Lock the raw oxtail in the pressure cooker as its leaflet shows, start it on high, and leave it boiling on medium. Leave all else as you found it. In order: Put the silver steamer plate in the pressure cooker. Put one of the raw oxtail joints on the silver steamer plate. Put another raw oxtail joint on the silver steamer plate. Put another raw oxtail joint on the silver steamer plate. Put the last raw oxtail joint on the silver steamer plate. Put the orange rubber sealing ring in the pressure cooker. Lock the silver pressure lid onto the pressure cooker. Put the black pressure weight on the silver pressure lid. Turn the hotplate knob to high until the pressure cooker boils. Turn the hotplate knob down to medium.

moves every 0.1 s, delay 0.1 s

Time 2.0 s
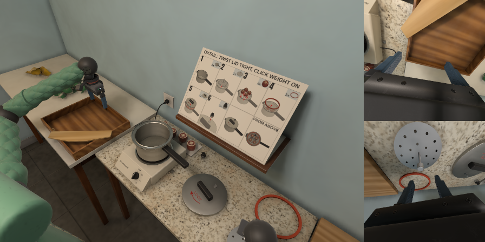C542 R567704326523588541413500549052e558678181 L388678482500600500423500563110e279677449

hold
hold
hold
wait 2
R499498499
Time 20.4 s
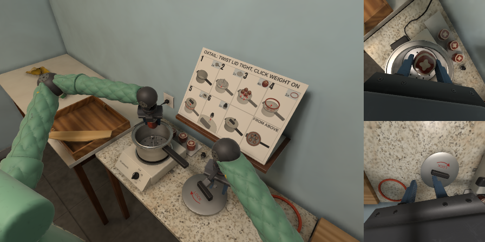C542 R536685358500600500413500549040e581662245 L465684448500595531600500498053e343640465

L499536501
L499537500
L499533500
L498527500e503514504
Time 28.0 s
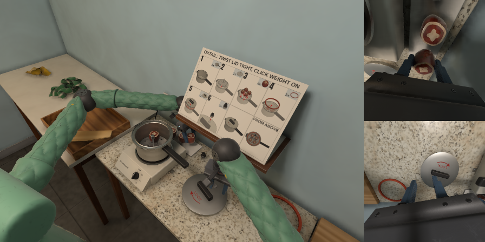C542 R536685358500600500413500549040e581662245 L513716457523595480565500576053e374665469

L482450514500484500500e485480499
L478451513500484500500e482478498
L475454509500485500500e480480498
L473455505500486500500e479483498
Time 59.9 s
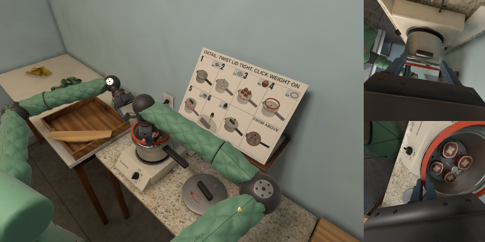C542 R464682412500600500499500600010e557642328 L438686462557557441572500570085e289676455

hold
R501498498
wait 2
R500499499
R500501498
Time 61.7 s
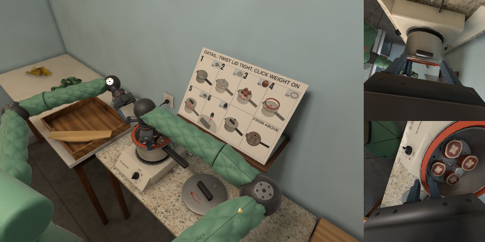C542 R465687412500600500499500600022e558645328 L438686462557557441572500570085e289676455

hold
R500497498
R501495498
R501490498
R503486496500502500511
R510482490500505500500
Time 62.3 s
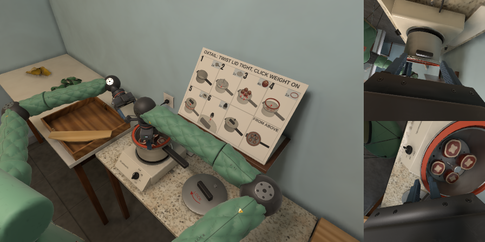C542 R465684412500600500499500600022e558644328 L438686462557557441572500570085e289676455

R518480482500509500527
R527480474500514500500e514491469
R533481468500517500508
R536488466500517500500
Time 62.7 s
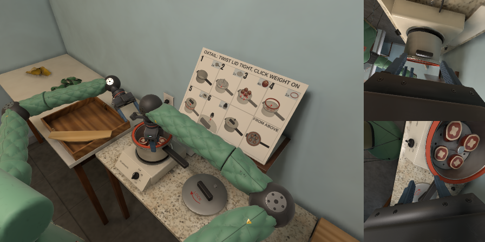C542 R474677404500600500515500599057e562640318 L438686462557557441572500570085e289676455

R537495465500516500500
R536505466500515500500
R537512464500515500500e519512452
R536517464500514500500e517514452
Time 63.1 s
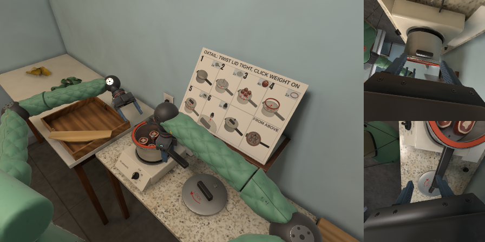C542 R489677390500600500537500593058e571641299 L438686462557557441572500570085e289676455

R537519464500514500503e515517452
R536522467499514500500e513520456
R536524470499514500500e511520457
R534527476500513500500
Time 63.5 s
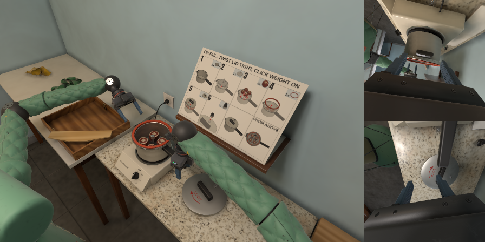C542 R505686376500600500556500583061e577647277 L438686462557557441572500570085e289676455

R534531481500513500500
R533536488500512500500
R532540493500512500500
R531541497500512499500e503521486
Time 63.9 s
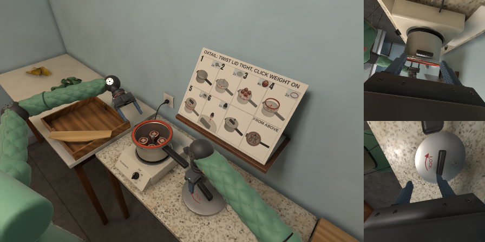C542 R519700369499600500570500571061e581656261 L438686462557557441572500570085e289676455

R532543498500513499500e503521486
R530541499500512500500e502520490
R528539499500510500500
R520528499501507500500
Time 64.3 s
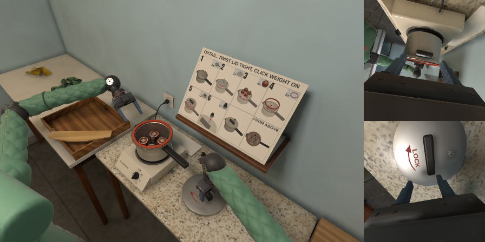C542 R532718369499600499582501558061e582665254 L438686462557557441572500570085e289676455

R513517499501505499500
R506508499
R501502499500501500500
hold
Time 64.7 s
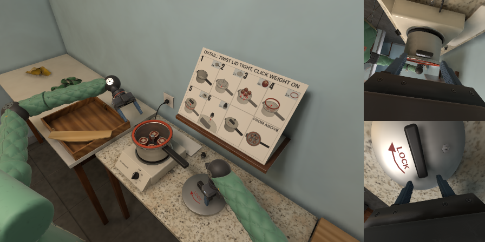C542 R537725369500600500585500553061e582669251 L438686462557557441572500570085e289676455

hold
R499499501
R498499503
R496501506
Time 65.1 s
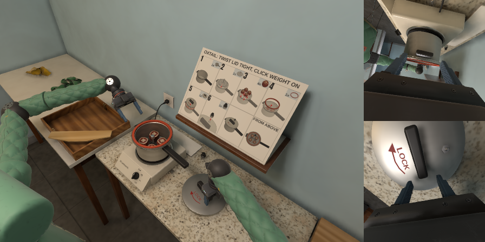C542 R537725370500600500585500552061e582669252 L438686462557557441572500570085e289676455

R495502508
R492504512
R490505516
R488506519
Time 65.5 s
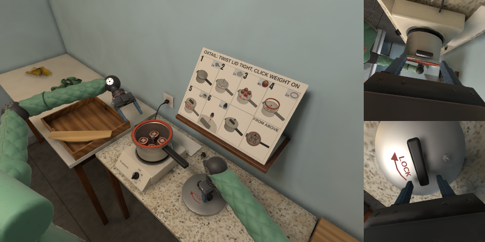C542 R534727374500600500585500553061e582670256 L438686462557557441572500570085e289676455

R488506518e499500529
R490505513
R494502508
R498501503
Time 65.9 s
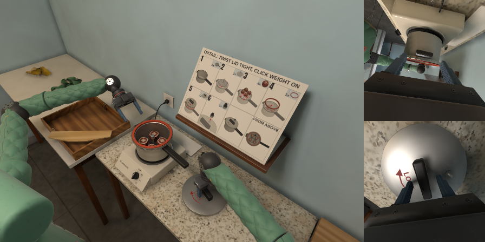C542 R529729381500600500585500553061e582669266 L438686462557557441572500570085e289676455

hold
hold
R500499499500500500460
R499499499500500500460
R499499499500500500460
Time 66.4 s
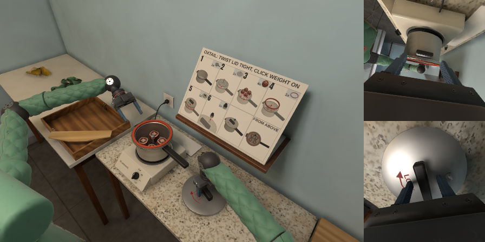C542 R529730382500600500585500552061e582670268 L438686462557557441572500570085e289676455

R500499499500500500460
R500499499500500500476
hold
hold
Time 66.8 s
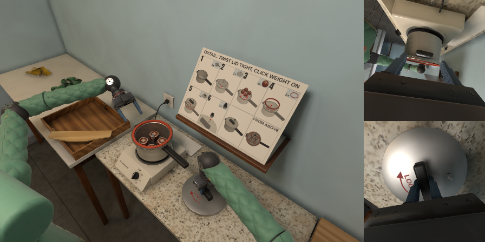C542 R529730382500600500585500553024e582670268 L438686462557557441572500570085e289676455

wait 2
R499492494
R496484489500499500500
R492471480
R489459473501498500500
R487453468e498482479
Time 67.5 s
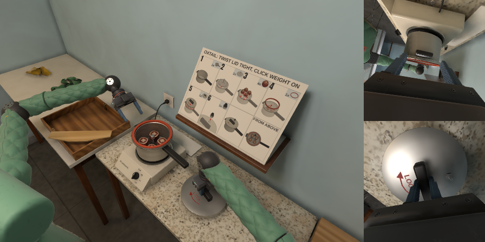C542 R527724378500600500585500553024e582668264 L438686462557557441572500570085e289676455

R487452467500498500500e497481481
R487451467e497481480
R486451467500498500500
R485453470500497500500
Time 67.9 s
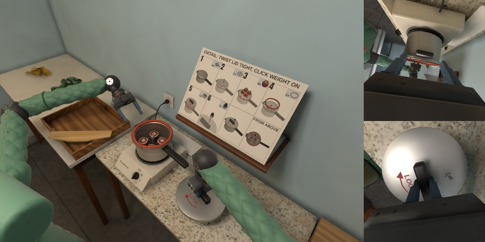C542 R522705365500600500583500555024e581660254 L438686462557557441572500570085e289676455

R484455476500496500500
R480458487499493500500
R476463499499490500500e497479520
R471469515500487500500e497479536
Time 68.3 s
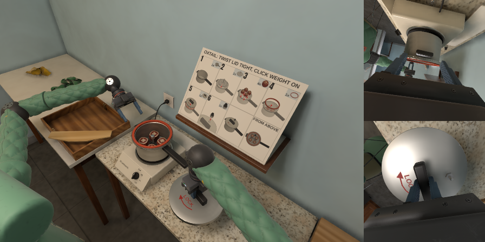C542 R515688355500600500579500561024e580653250 L438686462557557441572500570085e289676455

R467473527500484500500e496481551
R464476535500482500500e494482560
R464478537500482500500e491483560
R463478539500481501500e488485562
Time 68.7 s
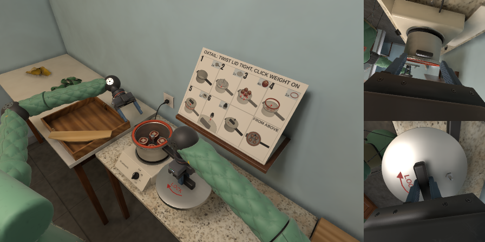C542 R502677365501600500564500577024e577644268 L438686462557557441572500570085e289676455

R464479540501481501500e486488561
R468483542501481500500e484491560
R471486543501481500500e482495559
R473490546500481500500e480499559
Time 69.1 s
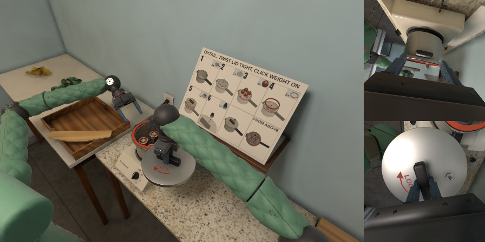C542 R487669383500600500540500592024e571637293 L438686462557557441572500570085e289676455

R475492548501482500500e478501557
R477496550501483500500e477503555
R479499550501486500500e476505552
R480505550500489500500e475508550
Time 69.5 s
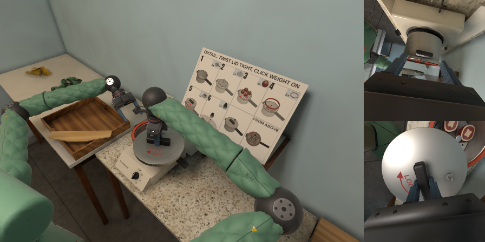C542 R476667404500600500515500599024e562636315 L438686462557557441572500570085e289676455

R482510548501492500500e476510545
R484515547501495500500e476512543
R487517543e478512538
R490515532e482512530
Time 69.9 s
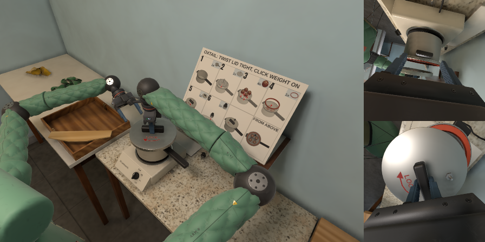C542 R467671425500600500502500600024e552638334 L438686462557557441572500570085e289676455

R494509520e488509519
R498502508
hold
R501497498
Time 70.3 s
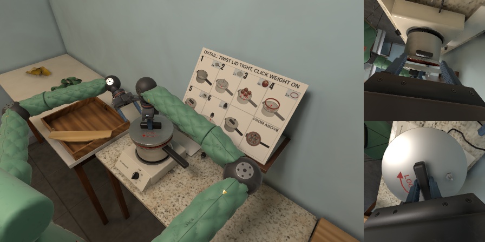C542 R464677435500600500501500600024e547641342 L438686462557557441572500570085e289676455

hold
hold
hold
R500498499 L502500497
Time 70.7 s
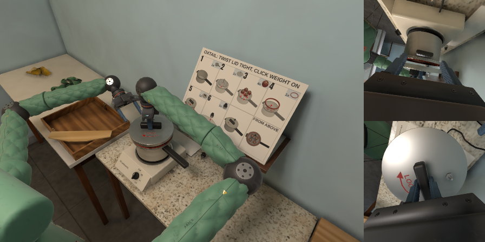C542 R464677435500600500502500600024e547641342 L438686462557557441572500570085e289676455

R501500498 L504502495
R501502498 L507505492
R501504499 L509507490
R500505499 L511510488
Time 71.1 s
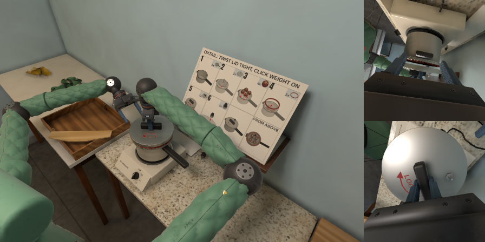C542 R465678435500600500502500600024e547641341 L440688461557557441572500570085e290676455

R500505499499500500500 L511510487
R500505498 L511510487
R499504498 L511509488e510502505
R500504498 L508506491e508500504
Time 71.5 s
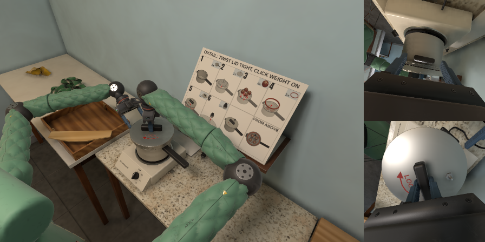C542 R465681435500600499502501600024e548643342 L444692456557557441572500570085e292678457

R500503498 L505502493501500500460
R500502498 L502501496501500500460
L501500498500500500460
R500501499 L500499499500500500460
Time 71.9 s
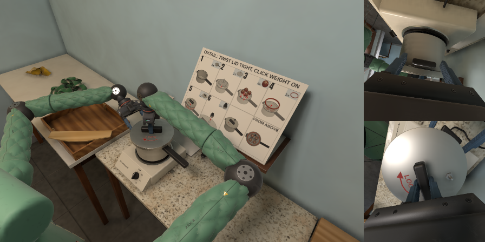C542 R465683435500600500502500600024e548644342 L447695454557558441572500569077e293677457

L500498499500500500460
L500498499500500500490
L500498499500500500490
L500498499500500500490
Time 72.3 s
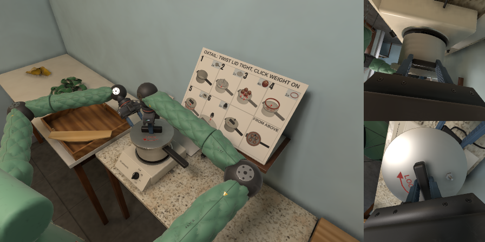C542 R465683435500600500502500600024e548644342 L447695454557558441572500569056e294678457

hold
hold
hold
hold
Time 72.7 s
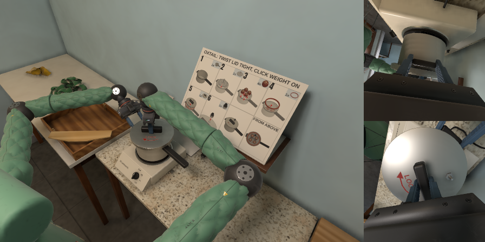C542 R465683435500600500502500600024e548644342 L447695454557558441572500569056e294678457

R500501499499503500500
R500501499499507500500
R500501499499514500500
R500501498499520500500
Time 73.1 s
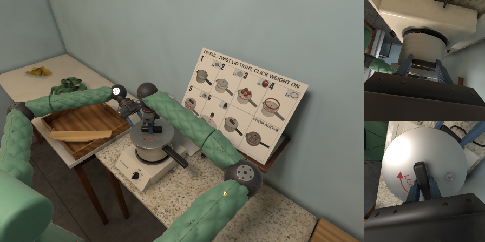C542 R465683435500600500506500600024e548644342 L447695454557558441572500569056e294678457

R500500498499524500500
R500500498499525500500
R500500498499526500500
R500500498499527500500e496494502
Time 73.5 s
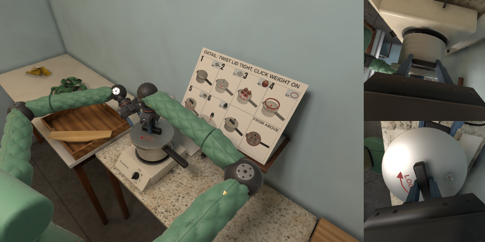C542 R465684435500600500537500593024e548642341 L447695454557558441572500569056e294678457

R500500498499528500500
R500499498499528500500
R500499498499528500500
R500499498500529500500
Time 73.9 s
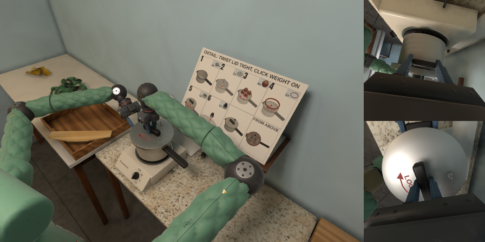C542 R464684435500600500567500574025e547638340 L447695454556558441573500569056e294678458

R500499498499528500500
R500499498499526500500
R501499498499521500500
R501499498499516500500
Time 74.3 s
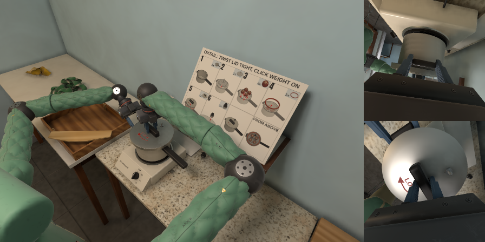C542 R464684435500600500588500548030e547635339 L447695454556558440573500568056e294678458

hold
R501500499499507500528 L500498498500498500529
hold
hold
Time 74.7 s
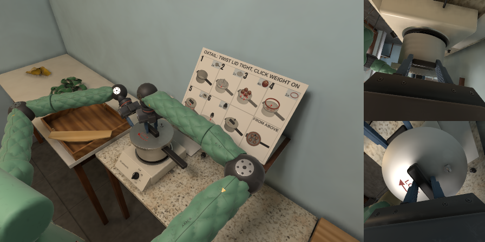C542 R464684435500600500592500539033e547634339 L447695454556558440573500568056e294678458

R500499498500503500500
hold
hold
R500498499
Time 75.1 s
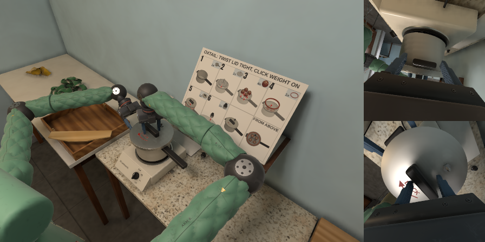C542 R465684435500600499594500535060e546634339 L447695454557557441572500569085e294678457

hold
hold
hold
hold
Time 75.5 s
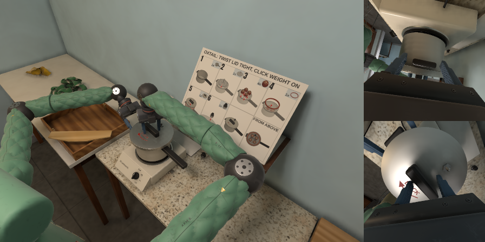C542 R465684435500600499594501534060e546634339 L447695454557557441572500569085e294678457

hold
hold
hold
hold
